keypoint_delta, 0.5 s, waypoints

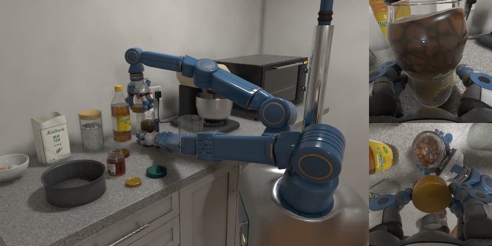R -205 342 1311, 3 100 -2, 84 -3 -54, 55, tips 0 -39 115, 16 38 117, -16 39 117. L -170 503 1362, -48 18 86, 87 0 49, 85, tips 0 55 116, 15 -52 117, -15 -52 117. Camera 551, 0 31 95, 100 1 0

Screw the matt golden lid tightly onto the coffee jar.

R500500500512500492487501508t500523491i499480494m502480494 L500500500487499493513499507t500491500i500509500m500504500
